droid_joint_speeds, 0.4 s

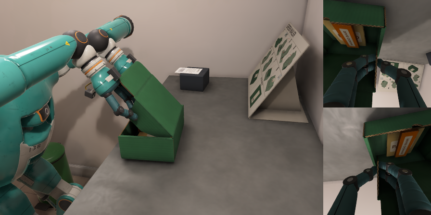R joints 137 65 -76 117 80 -89 -3, 549 -96 995, 58 0 -82, 5 100 4, 0, tips 0 -6 144, 12 9 146, -12 7 146. L joints 134 66 -76 126 69 -90 5, 542 103 985, 69 1 -72, -7 100 -4, 0, tips 0 5 144, 12 -8 146, -12 -9 146. Torso joints 329. Base. Camera 784 -684 1321, -23 87 -44, 97 22 -7

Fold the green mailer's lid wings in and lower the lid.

[-0.10, 0.03, -0.13, 0.58, -0.69, -0.05, 0.56, 1.00, 0.000, 0.000, 0.000, 0.000, 0.000, 0.000, 0.000, 0.000, 0.000, -0.03, 0.00, -0.04, 0.14, -0.18, -0.02, 0.12, 1.00, 0.000, 0.000, 0.000, 0.000, 0.000, 0.000, 0.000, 0.000, 0.000, 0.000, 0.000, 0.000, 0.000]
